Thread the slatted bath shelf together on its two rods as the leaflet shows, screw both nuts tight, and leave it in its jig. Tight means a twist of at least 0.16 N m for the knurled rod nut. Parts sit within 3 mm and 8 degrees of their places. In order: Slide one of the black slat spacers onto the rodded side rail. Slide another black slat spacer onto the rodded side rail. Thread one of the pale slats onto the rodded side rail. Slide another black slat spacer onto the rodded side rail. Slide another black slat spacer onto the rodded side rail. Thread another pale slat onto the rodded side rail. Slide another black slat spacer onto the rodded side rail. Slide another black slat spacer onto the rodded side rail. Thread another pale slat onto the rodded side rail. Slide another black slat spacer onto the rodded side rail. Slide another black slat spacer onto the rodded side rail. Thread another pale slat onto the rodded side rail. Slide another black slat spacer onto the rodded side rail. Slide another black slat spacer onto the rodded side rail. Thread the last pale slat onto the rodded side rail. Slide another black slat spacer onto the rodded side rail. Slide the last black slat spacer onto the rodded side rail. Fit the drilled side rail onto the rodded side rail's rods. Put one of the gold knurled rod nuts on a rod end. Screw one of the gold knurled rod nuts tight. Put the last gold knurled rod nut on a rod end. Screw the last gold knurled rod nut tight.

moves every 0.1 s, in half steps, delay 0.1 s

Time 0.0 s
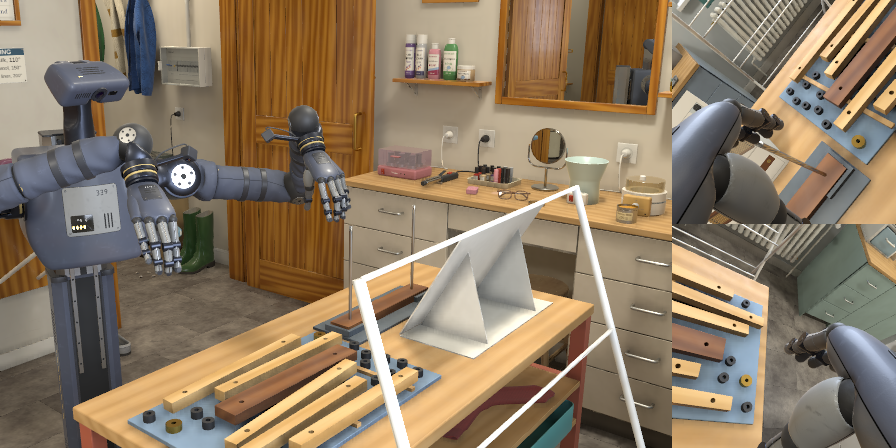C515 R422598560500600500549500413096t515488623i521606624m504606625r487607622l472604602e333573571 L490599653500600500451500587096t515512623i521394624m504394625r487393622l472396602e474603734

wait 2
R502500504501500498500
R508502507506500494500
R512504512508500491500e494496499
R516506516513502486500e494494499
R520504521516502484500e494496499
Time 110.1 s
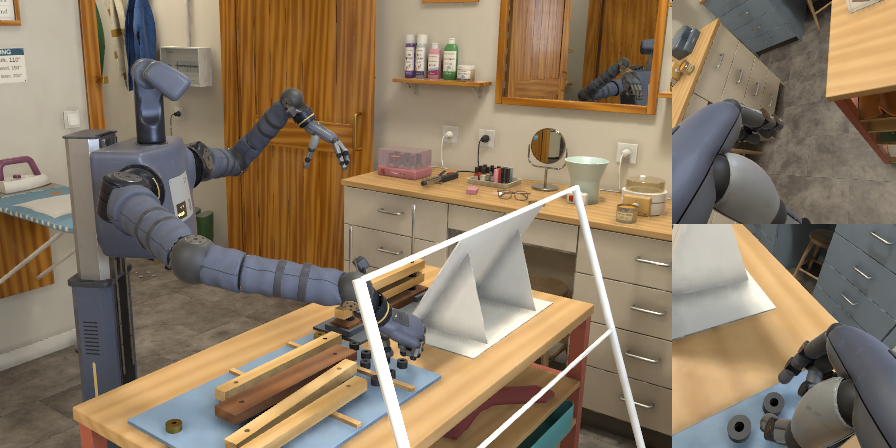C515 R534658589499590544600500502019t515523624i515570625m506543574r490540566l478539560e432605579 L493599795500600500401500515096t515512623i521394624m504394625r487393622l472396602e419603833

hold
hold
R500512500
R502524501
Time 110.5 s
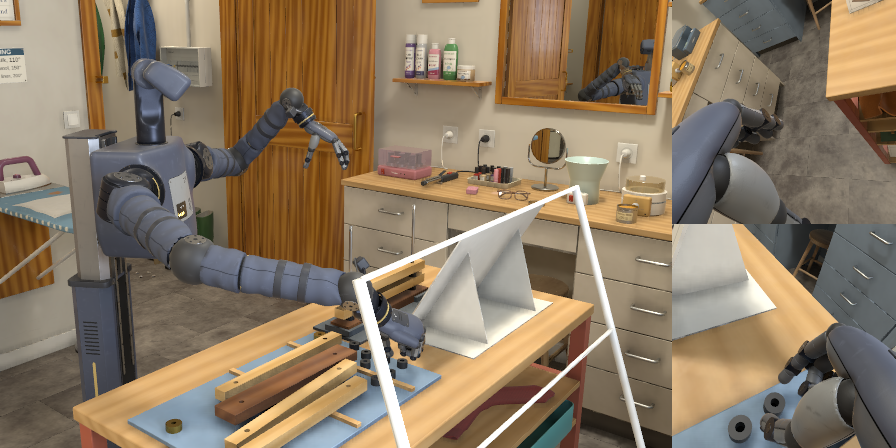C515 R533658589500590543600500502019t515523624i515570625m506543574r490540566l478539560e432605579 L493599795500600500401500515096t515512623i521394624m504394625r487393622l472396602e419603833

R502526501
R500520500t500504500i500497500e502502504
Rt500505500i500496500
Ri500496500
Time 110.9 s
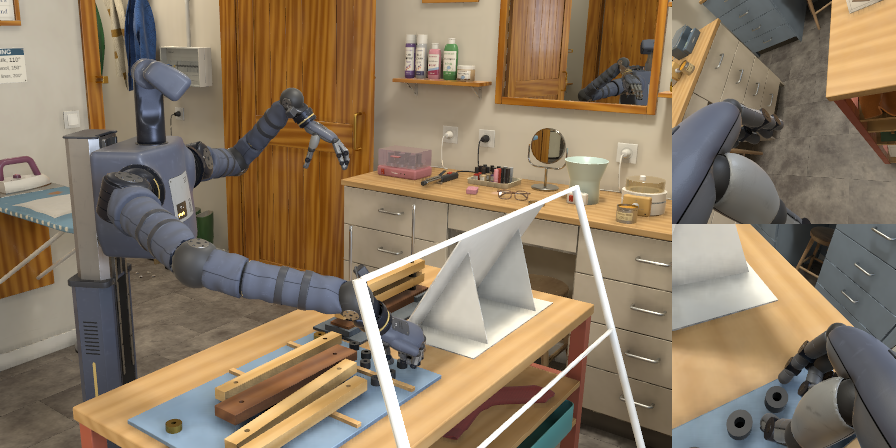C515 R534663590499590543600500502017t515524624i515569625m506543574r490540566l478539560e433606580 L493599795500600500401500515096t515512623i521394624m504394625r487393622l472396602e419603833

Rt500504500i500496500
Rt500504500i500496500
Ri500496500
Rt499503500i500496500
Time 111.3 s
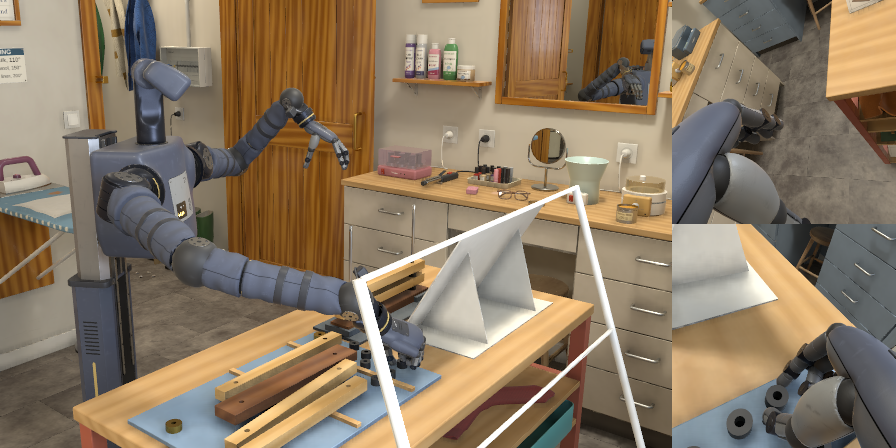C515 R534663590500590543600500502009t515530624i515565625m506543574r490540566l478539560e433606580 L493599795500600500401500515096t515512623i521394624m504394625r487393622l472396602e419603833

Rt499504500i500495500
Rt500504499i500496499r500500499
Rt501509497i501491497m500500497r500500497l500500498
R500500500t502513495i502487495l501500497
R500486500t502513496m500500497r500500497
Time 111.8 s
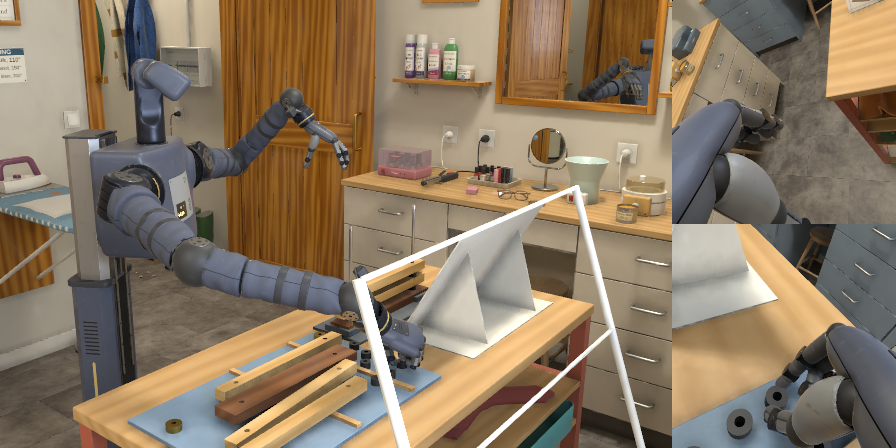C515 R534663590500590543600500502006t515531624i515562625m506544572r490540564l478539558e433606580 L493599795500600500401500515096t515512623i521394624m504394625r487393622l472396602e419603833

R500466500t501514496i502487496m500500497r500500497l501501497
R496442502t501514496m500500497r500500497
R492424509502502501500m500500497r500500497l500500498
R476408525502506501500m500500497r500500497l500500498
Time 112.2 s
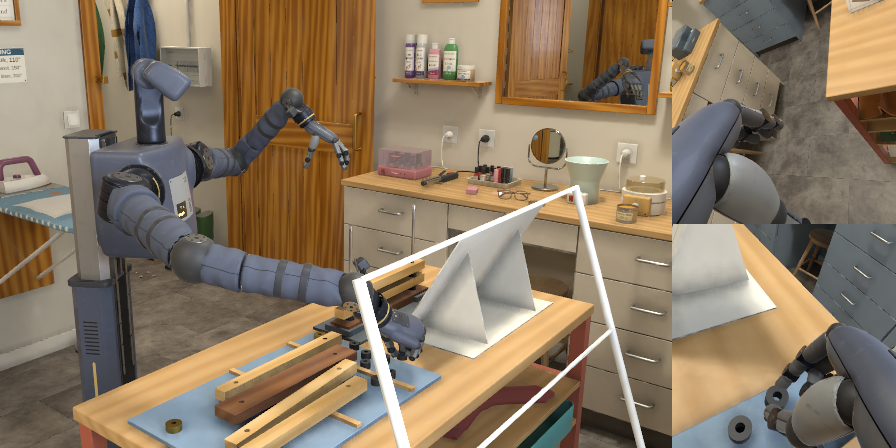C515 R533654590500590543600500501006t515532624i515562625m506544569r490540561l479540555e431601577 L493599795500600500401500515096t515512623i521394624m504394625r487393622l472396602e419603833

R456400544500512500500e439444453
R441400558500514500500m500500497r500501497l500501498e428438453
R433406567500516500500
R430408573502516501500m500500497l500501498
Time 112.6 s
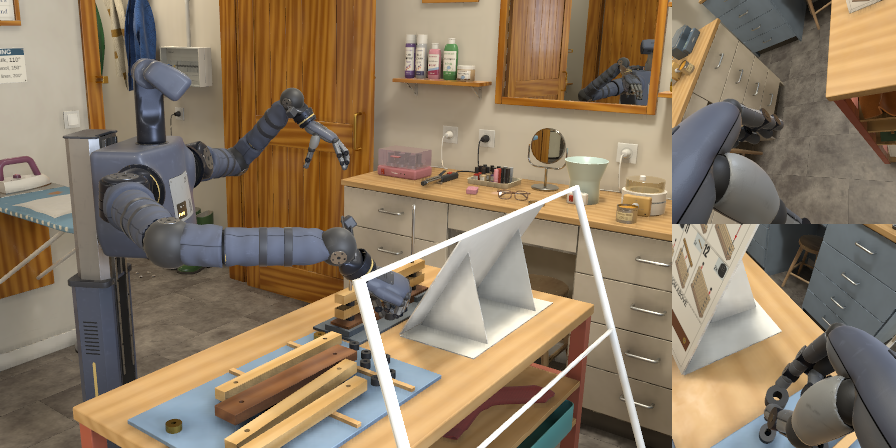C515 R524634600504590543600500493006t515532624i515562625m506544566r490541558l479540553e417589568 L493599795500600500401500515096t515512623i521394624m504394625r487393622l472396602e419603833

R432408574502516501500
R433408572502518501500m500501498r499501499l500501499
R433408572501518503500
R440412576501518503500
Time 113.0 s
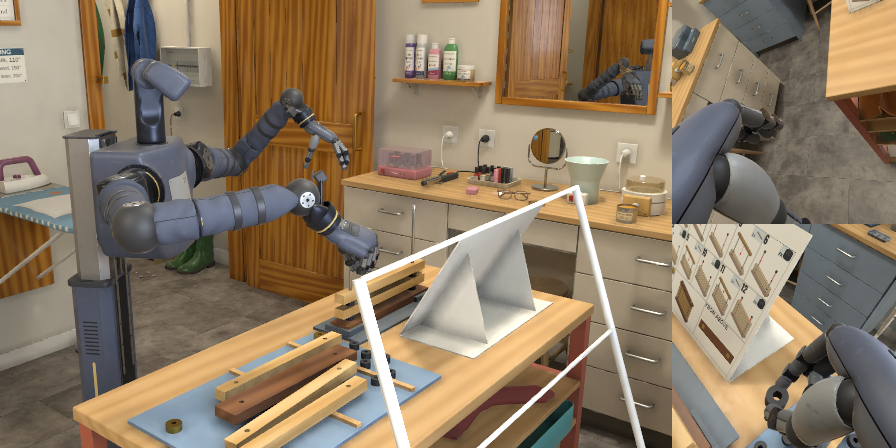C515 R509614615510590543598499479006t515532624i515562625m507544563r490541556l478541551e408582564 L493599795500600500401500515096t515512623i521394624m504394625r487393622l472396602e419603833

R454420579502516501500r500502499
R486444580500510500500e536462518
R515470574
R528488556
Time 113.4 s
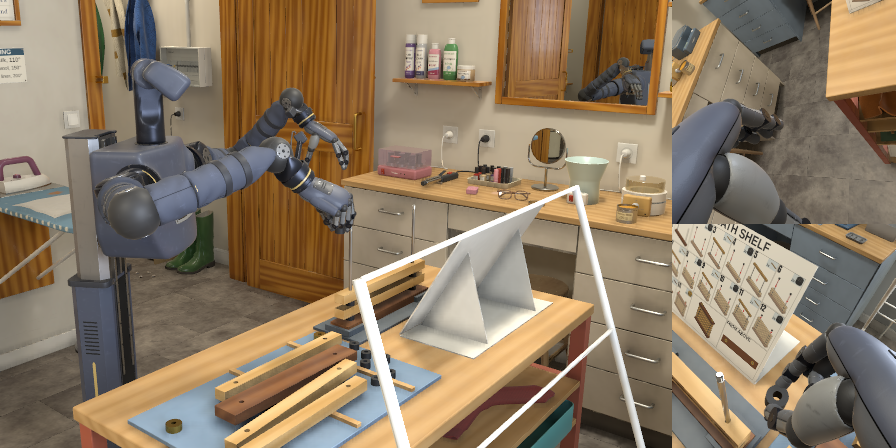C515 R502600631514590541595499470006t515532624i515562625m507545563r490543556l478542551e413575568 L493599795500600500401500515096t515512623i521394624m504394625r487393622l472396602e419603833

R524498535
R514500515502500501500
hold
hold
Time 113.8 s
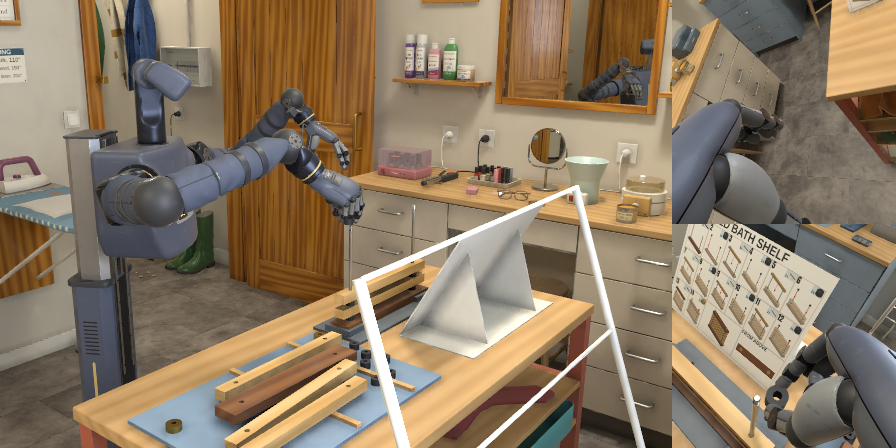C515 R507599637513590542595500470006t515532624i515562625m507545563r490543556l478542551e419574570 L493599795500600500401500515096t515512623i521394624m504394625r487393622l472396602e419603833

hold
hold
hold
hold
R500502500
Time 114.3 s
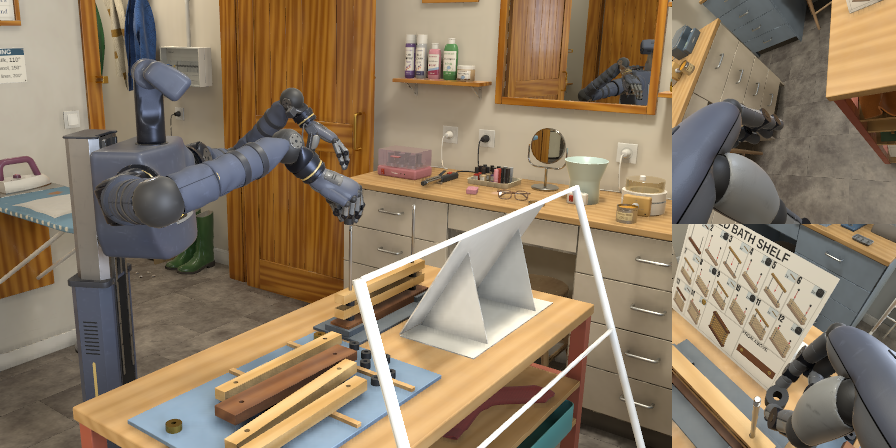C515 R507599637513590542595500470006t515532624i515562625m507545563r490543556l478542551e419574570 L493599795500600500401500515096t515512623i521394624m504394625r487393622l472396602e419603833

hold
hold
hold
R503500515
R507502527
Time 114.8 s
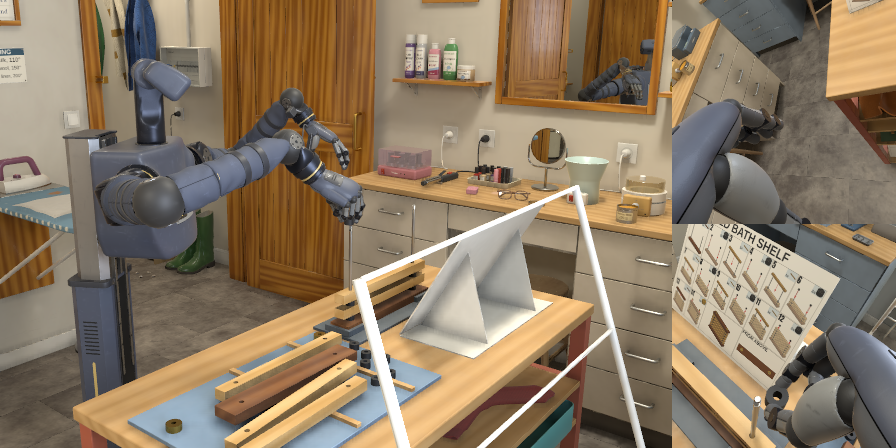C515 R507600637513590542595500470006t515532624i515562625m507545563r490543556l478542551e419574571 L493599795500600500401500515096t515512623i521394624m504394625r487393622l472396602e419603833

R506504525
R504506514
R500506504
R500506500
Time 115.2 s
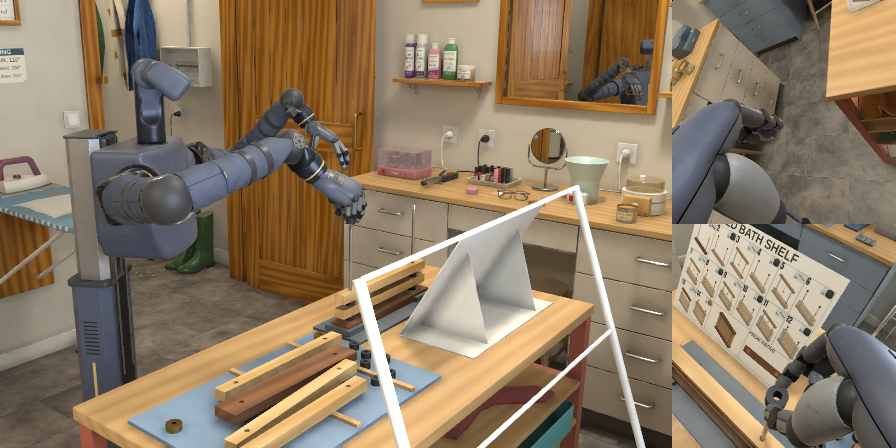C515 R508601642513590542595500470006t515532624i515562625m507545563r490543556l478542551e422574572 L493599796500600500401500515096t515512623i521394624m504394625r487393622l472396602e419603833

R499506497
R500508500
R499516502
R500526500
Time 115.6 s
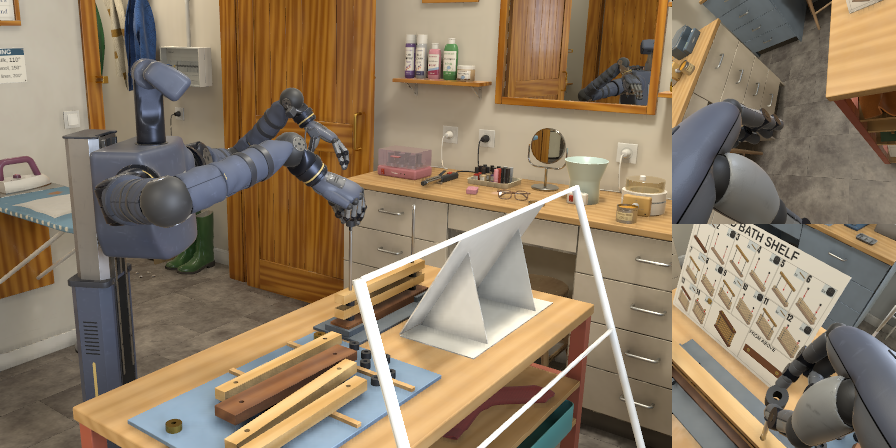C515 R508602642513590542595500470006t515532624i515562625m507545563r490543556l478542551e422575572 L493599795500600500401500515096t515512623i521394624m504394625r487393622l472396602e419603833

R499540497
R499556497e496514495
R500574500
R500586500
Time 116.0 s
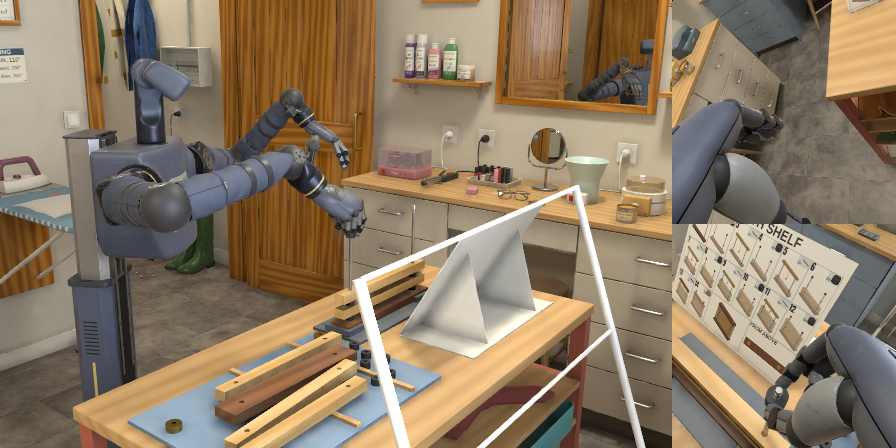C515 R508612642513590542595500470006t515532624i515562625m507545563r490543556l478542551e421579571 L493599795500600500401500515096t515512623i521394624m504394625r487393622l472396602e419603833

R500592500
R500590500
R498580499
R498564499e503518502
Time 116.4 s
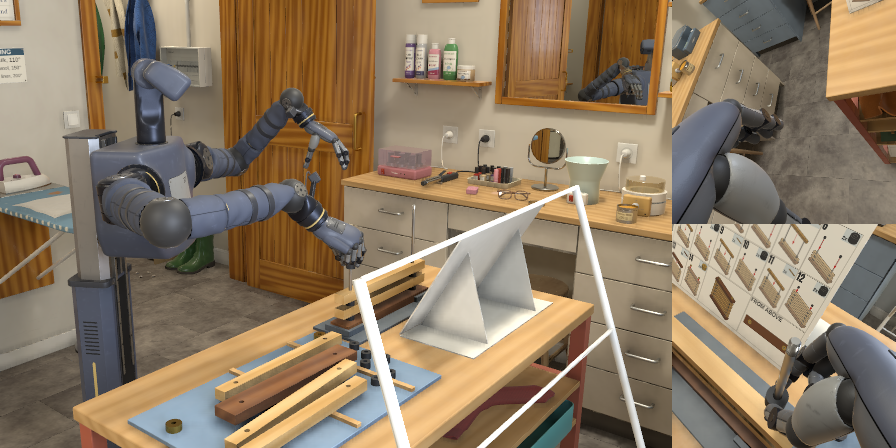C515 R508631642513590542595500470006t515532624i515562625m507545563r490543556l478542551e422587570 L493599795500600500401500515096t515512623i521394624m504394625r487393622l472396602e419603833

R500544500e503510502
R500528500t502510498i502489497
R500514500t500503499i500496499
Rt500499500i500501500
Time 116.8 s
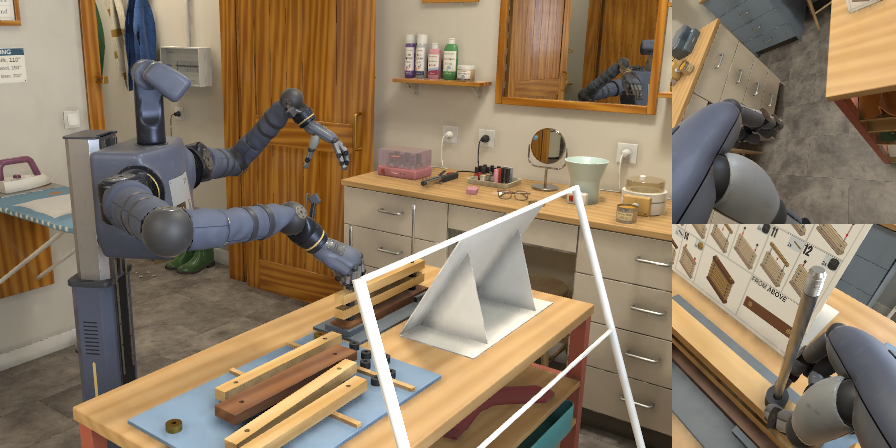C515 R508640642513590542595500470007t516532624i515562625m507545563r490543556l478542551e422589570 L493599795500600500401500515096t515512623i521394624m504394625r487393622l472396602e419603833

Rt500498500i500502500
Rt500497500i500504500
Rt500496500i500504500
Rt500494500i500506500m500499505r500498504l501498502
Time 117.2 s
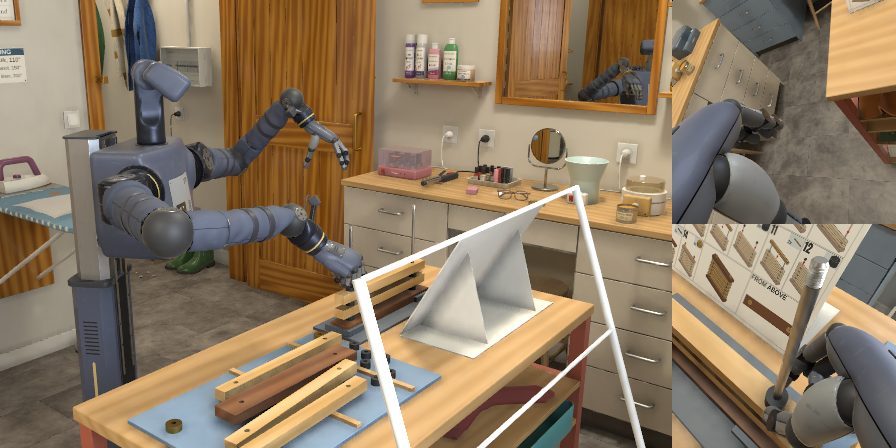C515 R508640642513590542595500470011t515529624i515565625m507545563r490543556l478542551e422589570 L493599795500600500401500515096t515512623i521394624m504394625r487393622l472396602e419603833

Rm500499506l501497503
Rm500500506r500498507l500499504
Rm500500506r500500504l500499503
Rm500500506r500500503
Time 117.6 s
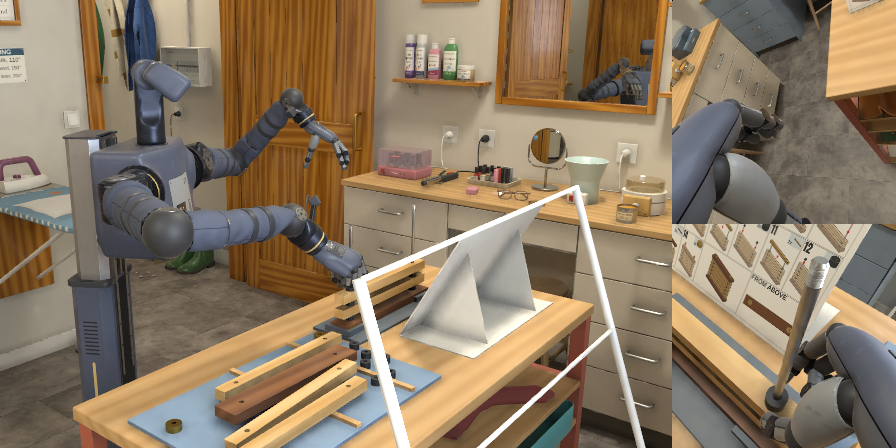C515 R508640642513590542595500470018t515524624i515571625m507544570r490541562l478540555e422589570 L493599795500600500401500515096t515512623i521394624m504394625r487393622l472396602e419603833

Rm500499504r500500502l500500502
Rm500500502r500500502l500500502
Rr500500502
Rr500500502l501500502
R499498497
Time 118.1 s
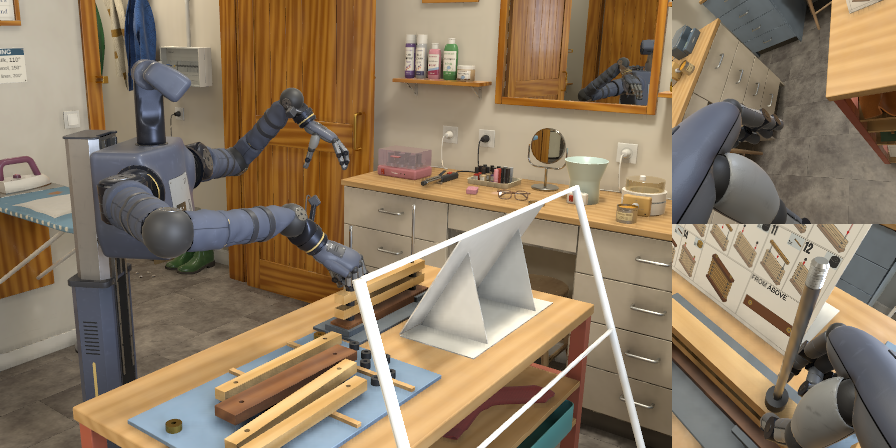C515 R508640642513590542595500470019t515523624i515571625m507544574r490541565l478539558e422589570 L493599795500600500401500515096t515512623i521394624m504394625r487393622l472396602e419603833

R495490485r500499501l501500502
R490482469l500500501
R490474446
R498476427
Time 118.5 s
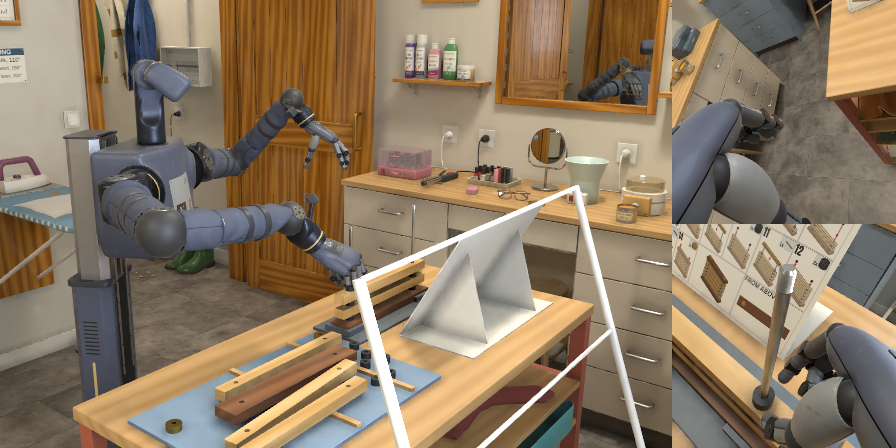C515 R506637635513590542595500470019t515523624i515571625m507544574r490540566l479539559e417588568 L493599795500600500401500515096t515512623i521394624m504394625r487393622l472396602e419603833

R521494408500494500500
R544514396500486500500
R557528390499484502500
R561534392500484500500e518512506
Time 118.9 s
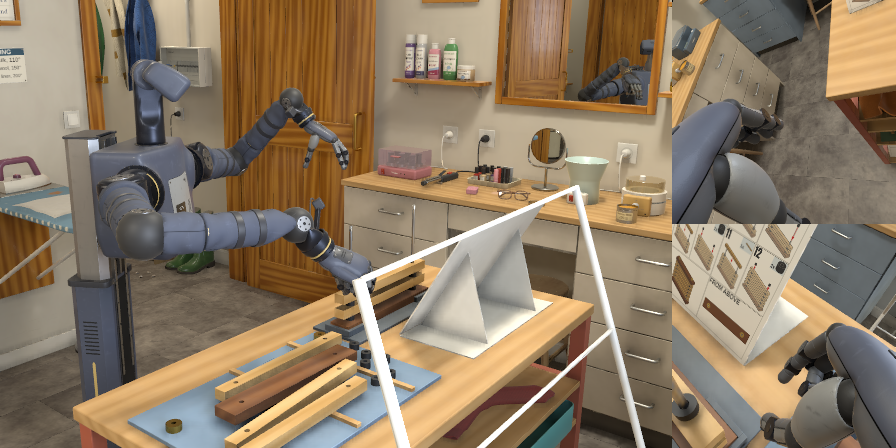C515 R514638614509590543597501477019t515523624i515571625m507544574r490540566l479539559e412589566 L493599795500600500401500515096t515512623i521394624m504394625r487393622l472396602e419603833

R557542402498486499500e528516512
R549552413498488499500
R533564440498492499500
R518568469
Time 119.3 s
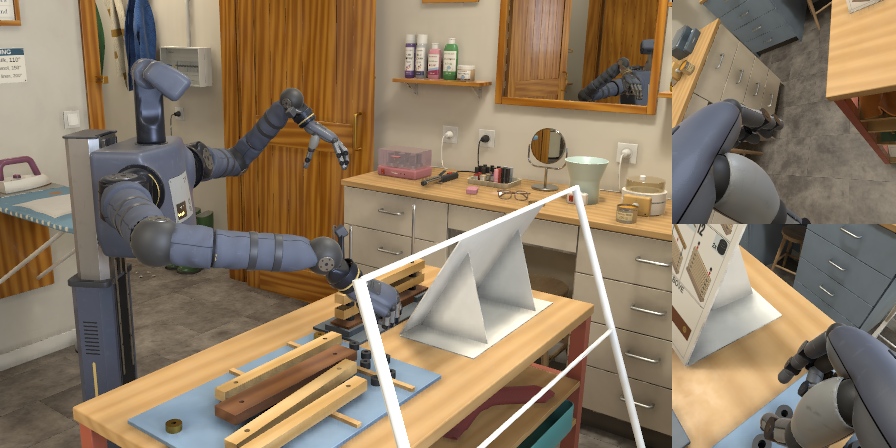C515 R525651596506590544599501486019t515523624i515571625m507544574r490540566l479539559e419595569 L493599795500600500401500515096t515512623i521394624m504394625r487393622l472396602e419604833

R507556488
R501538498
R499518502
R499506502
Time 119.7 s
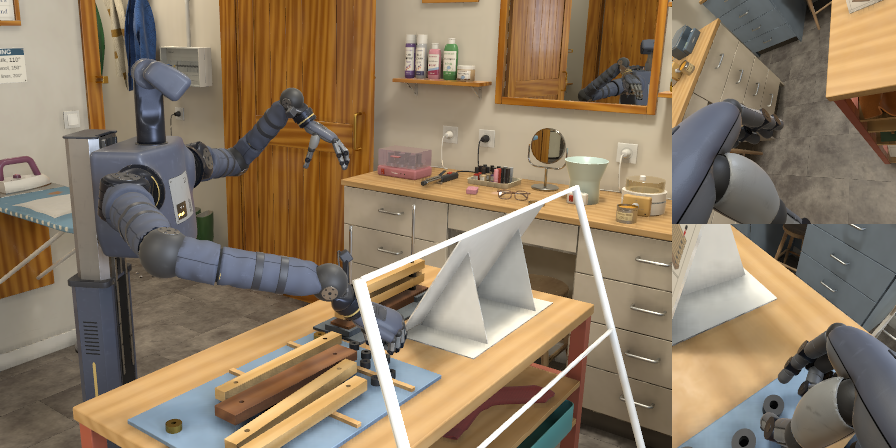C515 R525658595506590543599500486019t515523624i515571625m507544574r490540566l479539559e420599570 L493599795500600500401500515096t515512623i521394624m504394625r487393622l472396602e419603833

hold
hold
R498512499
R498524499
R500526500
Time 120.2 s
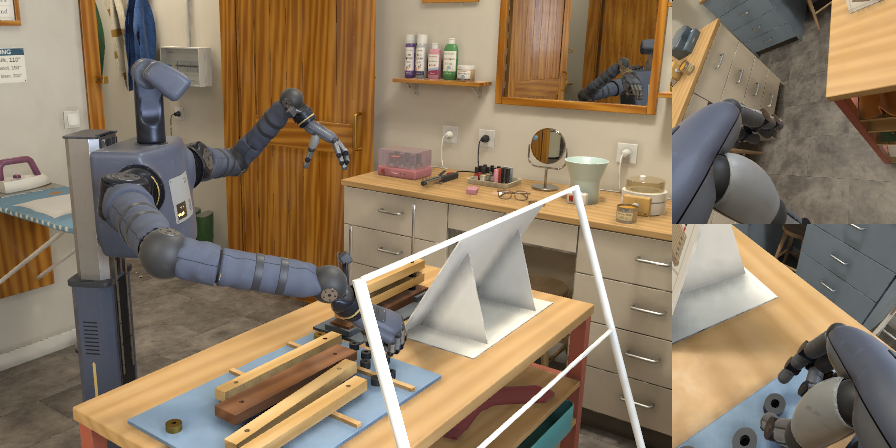C515 R525660595506590543599500486019t515523624i515571625m507544574r490540566l479539559e420600570 L493599795500600500401500515096t515512623i521394624m504394625r487393622l472396602e419603833

R501520498t500503500i500496500
R500510500t500504500i500495500
Rt500504500
Rt500504500i500495500
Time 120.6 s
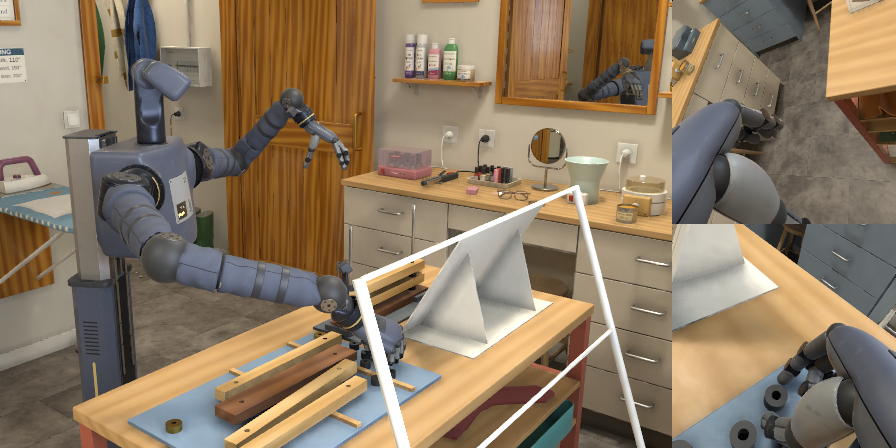C515 R525663595506590543599500486014t515526624i515567625m507544574r490540566l479539559e421601570 L493599795500600500401500515096t515512623i521394624m504394625r487393622l472396602e419603833

Rt500503500i500495500
Rt499503500i500495500
Rt499504500i500494500
Rt500502500i500497499
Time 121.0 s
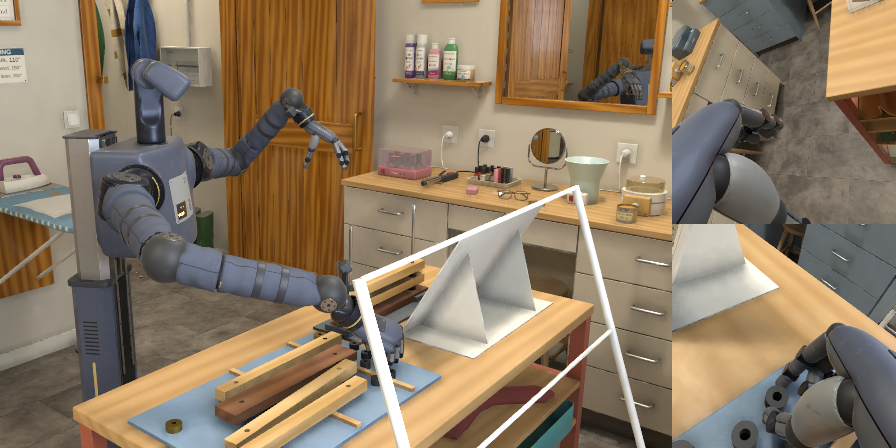C515 R525663595506590543599500486009t515529624i515563626m507544574r490540566l479539559e421601570 L493599795500600500401500515096t515512623i521394624m504394625r487393622l472396602e419603833

Rt501507498i501492497m500500498r500500498l500500499
Rt502513496i502487495m500500497r500500497l501500497
R500498500t502514496m500500497
R500486500t501515496i502487496m500500497r500500497l501501497
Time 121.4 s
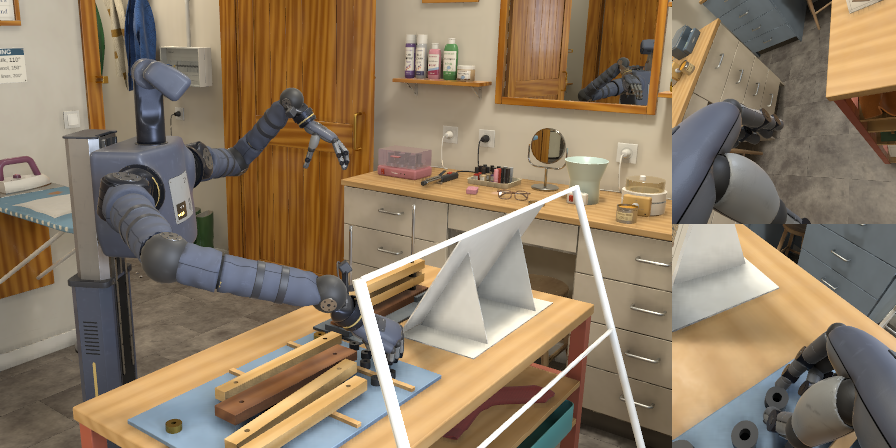C515 R525663595506590543599500486007t515530624i516561625m507544572r490540564l479539558e421601570 L493599795500600500401500515096t515512623i521394624m504394625r487393622l472396602e419603833

R500470500m500500497r500500497l501500498e498480496
R499448502m500500497l500500498
R495428504t502513496m500500497r500500497l500500498
R483412518500502500500
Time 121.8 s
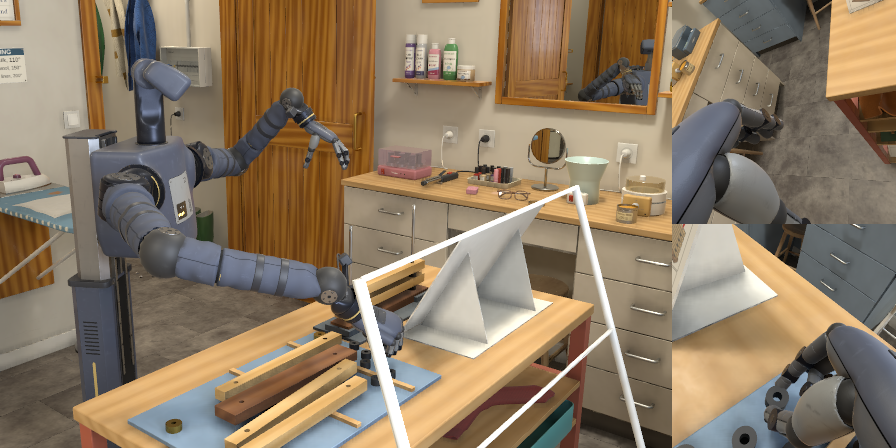C515 R525655595506590543599500486007t515531624i515561625m507544568r490540561l479539555e419596569 L493599795500600500401500515096t515512623i521394624m504394625r487393622l472396602e419603833

R471402534500506500500i502486495m500500497r500501497l500501498
R458400548500510500500
R448402558502512501500m500500497l500501498e456456484
R445404563502512501500r499501499e463458488
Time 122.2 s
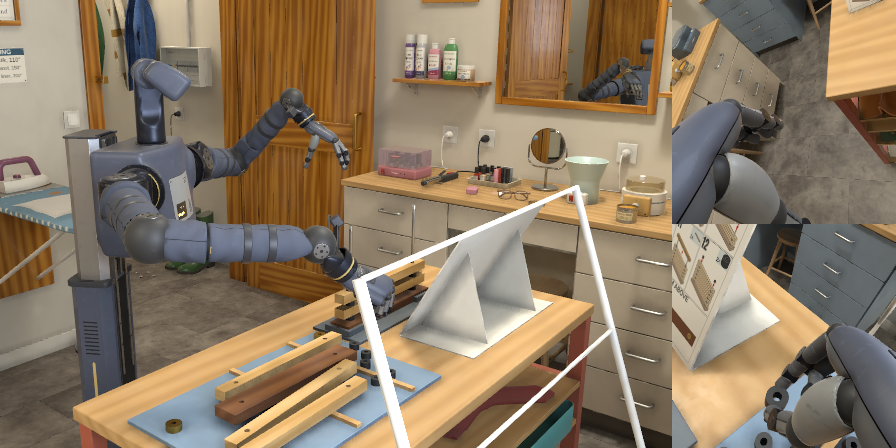C515 R518635603509590542598500480007t515531624i515561625m507544565r490541558l479540553e411587565 L493599795500600500401500515096t515512623i521394624m504394625r487393622l472396602e419603833

R445404563500512500500
R446404561500512500500i502487496m500501499l500501499
R447406564501512503500r500501499
R456408572501512503500
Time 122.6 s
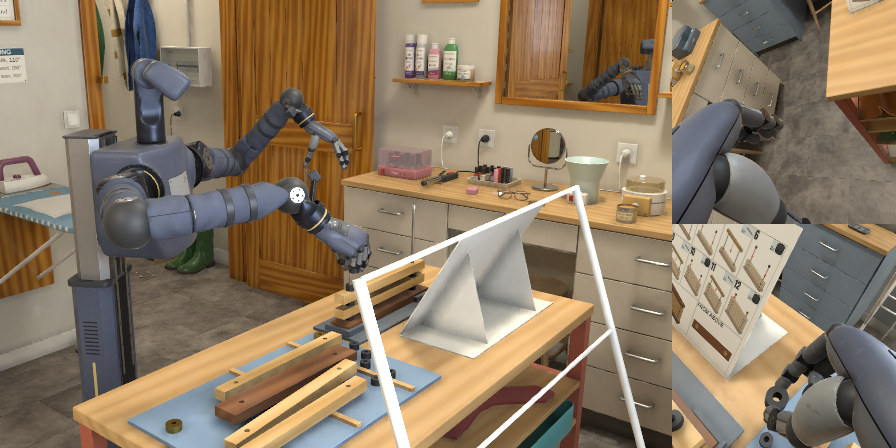C515 R506614616513590541596499471007t515531624i515561625m507545563r490541557l478541551e406581564 L493599795500600500401500515096t515512623i521394624m504394625r487393622l472396602e419604833

R471412582502512501500
R503432594502514501500e561446534
R535456603501514503500
R561480605499514502500
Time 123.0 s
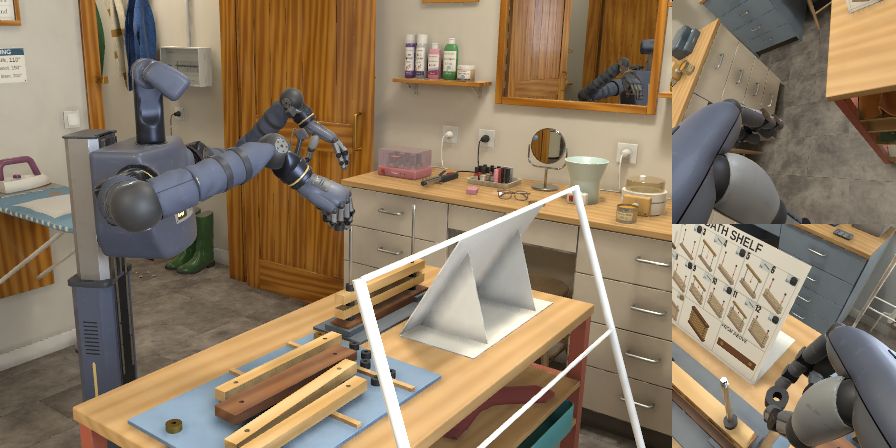C515 R503598634517590540592500461007t515531624i515561625m507545563r490542556l478542551e417570570 L493599795500600500401500515096t515512623i521394624m504394625r487393622l472396602e419603833

R577496603500512500500
R582504598500512500500e600472586
R581502596500512500500e592474593
R578500596501512498500e585480600
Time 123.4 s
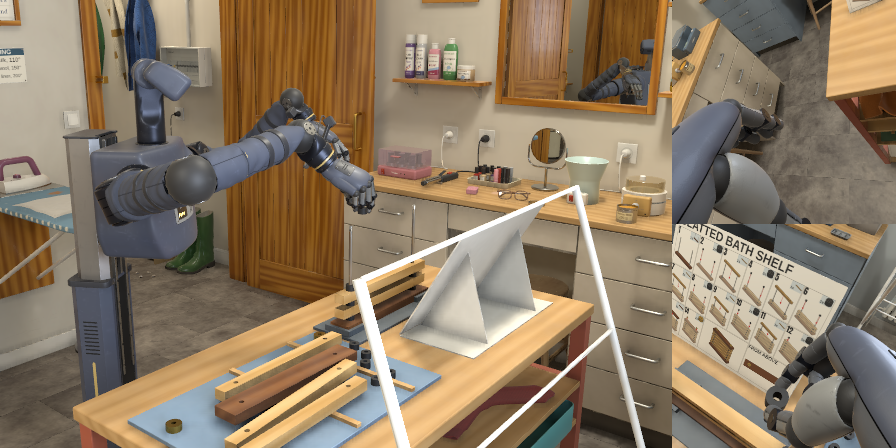C515 R519597655520590538588501453007t515531624i515561625m507545563r490542556l478542551e439564589 L493599795500600500401500515096t515512623i521394624m504394625r487393622l472396602e419603833

R578504596501512498500e577488605
R577506594501512498500e568496609
R574506587501512498500e558500610
R562508573
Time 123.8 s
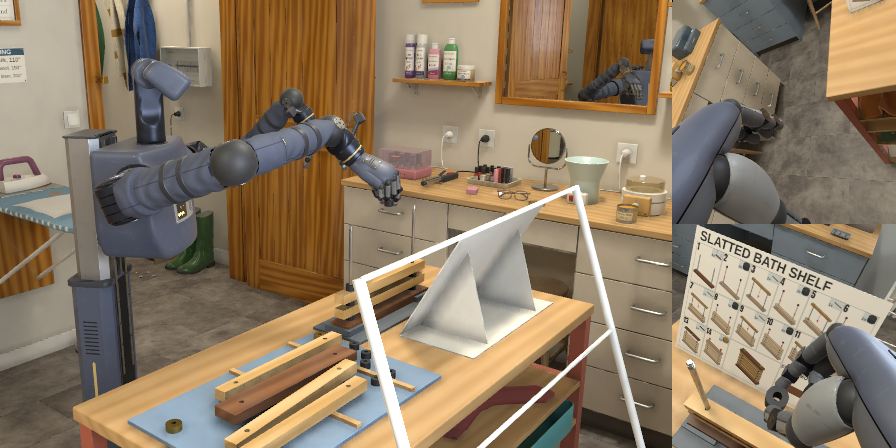C515 R536598676523590537584501445007t515531624i515561625m507545563r490542556l478542551e454563612 L493599795500600500401500515096t515512623i521394624m504394625r487393622l472396602e419604833

R549508559
R535508539
R524506526
R514504513
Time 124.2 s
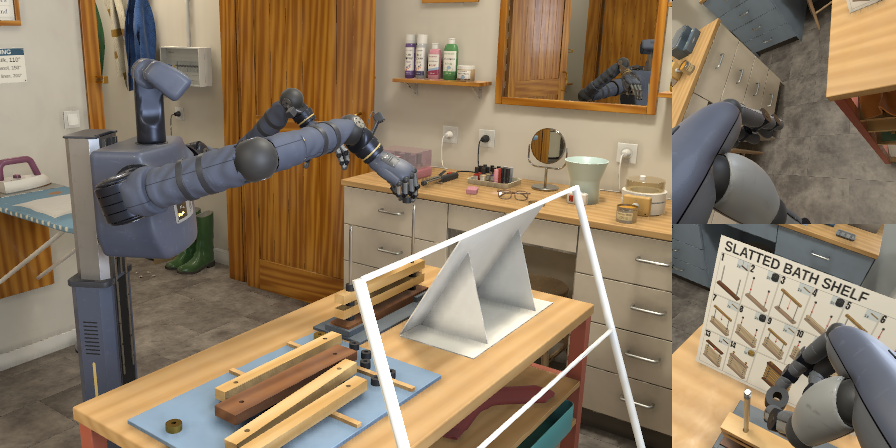C515 R545599687524590536583500444007t515531624i515561625m507545563r490542556l478542551e459565624 L493599796500600500401500515096t515512623i521394624m504394625r487393622l472396602e419604833

hold
hold
hold
hold
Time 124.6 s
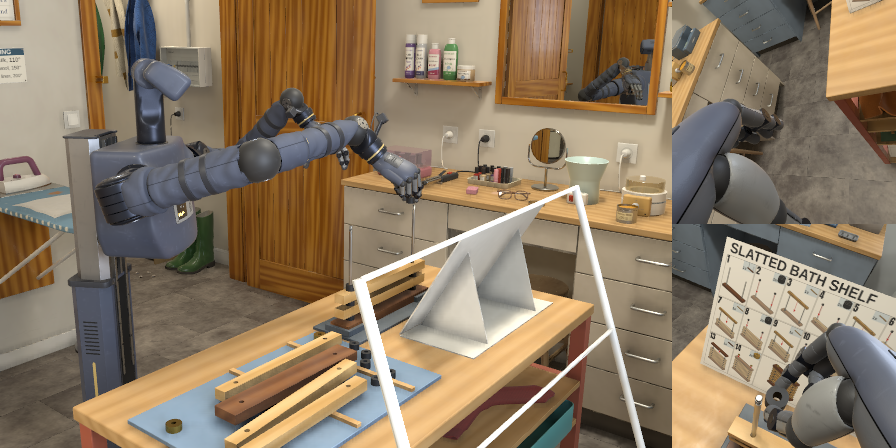C515 R546600688525590536583500444007t515531624i515561625m507545563r490542556l478542551e459565625 L493599795500600500401500515096t515512623i521394624m504394625r487393622l472396602e419604833

R508502509
R516502521
R516504521
R507504511
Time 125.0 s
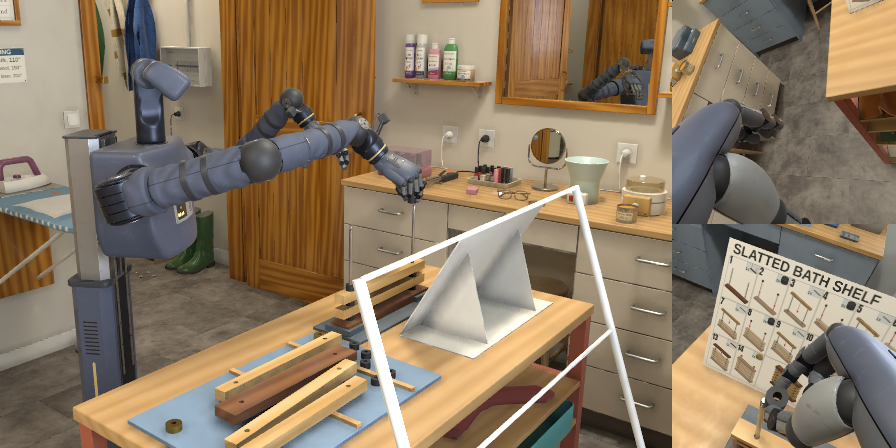C515 R548600691525590537583500444007t515531624i515561625m507545563r490542556l478542551e460566630 L493599795500600500401500515096t515512623i521394624m504394625r487393622l472396602e419604833

R502506501
R499506497
R501508498
R500510500
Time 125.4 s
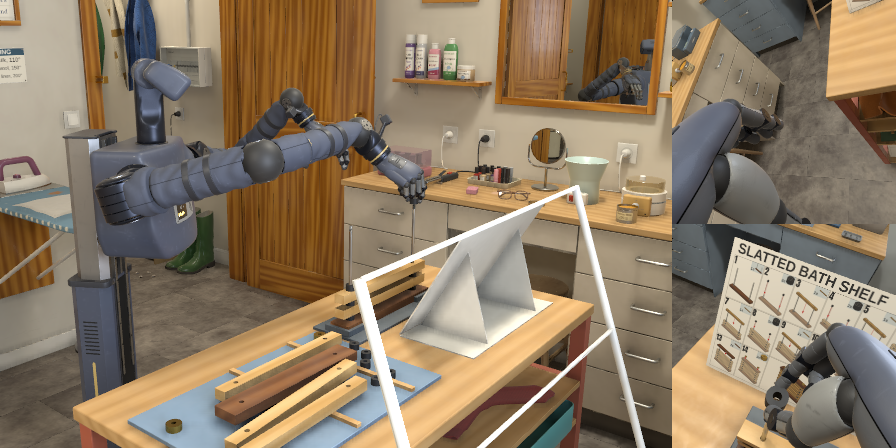C515 R549601692525590537583500444007t515531624i515561625m507545563r490542556l478542551e460567630 L493599795500600500401500515096t515512623i521394624m504394625r487393622l472396602e419604833

R499516502
R500524500
R500540500e502512497
R499556497t503513496r500501499e505516496
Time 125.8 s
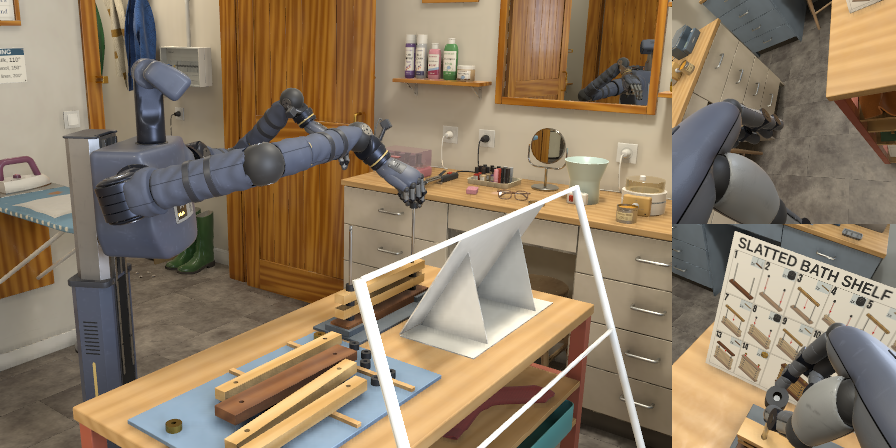C515 R549606692525590536583500444007t515531624i515561625m507545563r490542556l478542551e461569629 L493599795500600500401500515096t515512623i521394624m504394625r487393622l472396602e419604833

R499574497
R500586500
R500592500
R500590500
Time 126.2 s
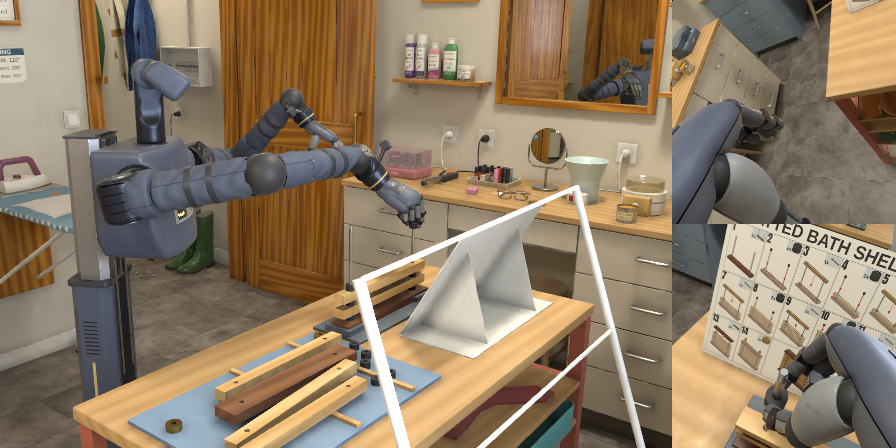C515 R549622692525590536583500444007t517531624i515561625m507545563r490543556l478542551e462577628 L493599795500600500401500515096t515512623i521394624m504394625r487393622l472396602e419603833

R498578499e507532504
R498564499e506526506
R500544500
R500530500t501510497i502490497
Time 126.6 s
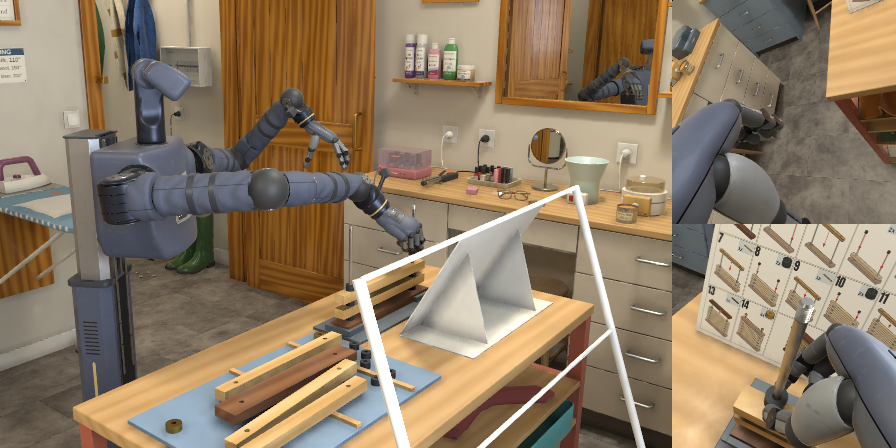C515 R549638692525590536583500444007t517531624i515561625m507545563r490543556l478542551e463584628 L493599795500600500401500515096t515512623i521394624m504394625r487393622l472396602e419604833

R500514500t500503499i500496499
Rt500499500i500501500
Rt500498500i499502500
Rt500497500i500503500
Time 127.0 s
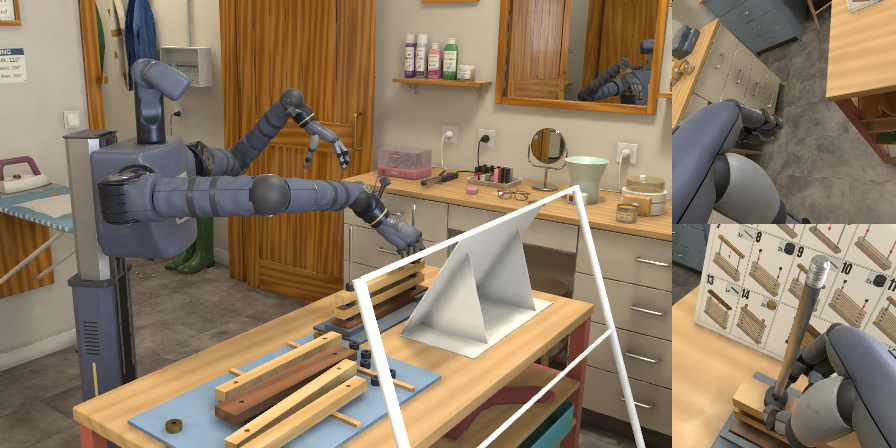C515 R549640692525590537583500444009t516529624i515562626m507545563r490543556l478542551e463585628 L493599795500600500401500515096t515512623i521394624m504394625r487393622l472396602e419604833

Rt500496500i500504500
Rt500494500i500507500m500498503r500498504l500498504
Rt499496500m500499504r500499503l500499503
Rm499499509r500498507l501498506
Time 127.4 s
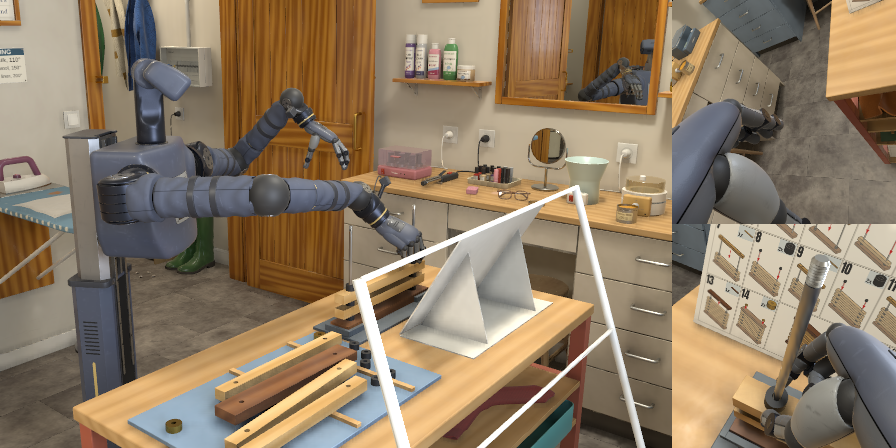C515 R549640692525590536583500444017t516524624i515568626m507544565r490542557l478541553e463585628 L493599795500600500401500515096t515512623i521394624m504394625r487393622l472396602e419604833

Rm499499507r500499504l500500503
R498498496m499500506l500500503
R490486485m500500502r500500502l500500502
R483470474m500501502r500500502
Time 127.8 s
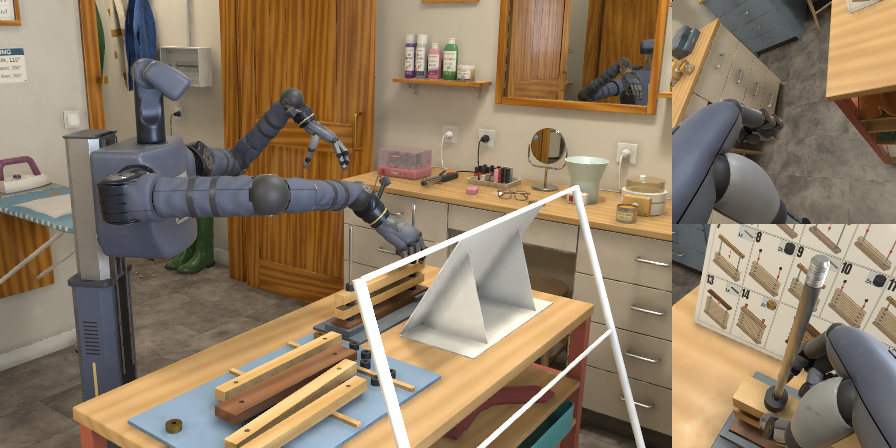C515 R549640691525590536583500444019t515523624i515571626m506543573r490540562l478540557e463584627 L493599796500600500401500515096t515512623i521394624m504394625r487393622l472396602e419604833

R479462469r500500502
R478466471r500500502l501500501
R487480483r500500502
hold
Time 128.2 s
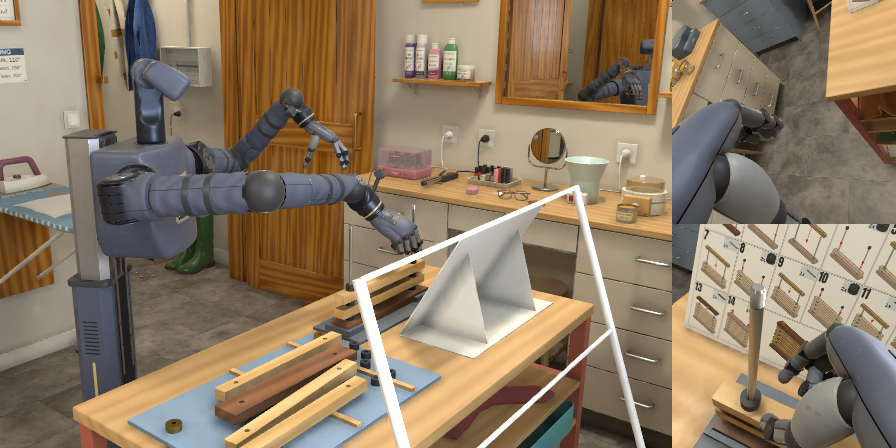C515 R545633685525590536583500444019t515523624i515571626m506544574r490540565l479540559e461580619 L493599795500600500401500515096t515512623i521394624m504394625r487393622l472396602e419604833

R500502500499500502500l500499501
hold
hold
Rt499496501i500505501m500500505
